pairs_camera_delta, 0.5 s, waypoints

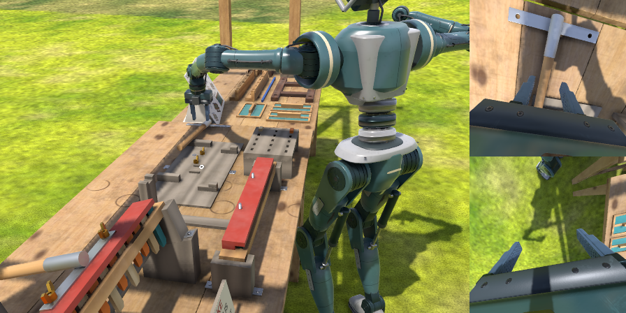R 686 -394 1812, 4 91 42, -97 -6 21, 110. L -146 -169 1818, 6 86 51, 97 7 -22, 50. Base. Camera 703, -3 -90 -43

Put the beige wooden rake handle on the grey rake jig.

R: position x=+0 y=+0 z=+0 | L: position x=-4 y=+42 z=+23 rotation rx=-0.5 ry=-0.3 rz=-0.3 | base forward=+0 left=+0 turn_left=+0.0
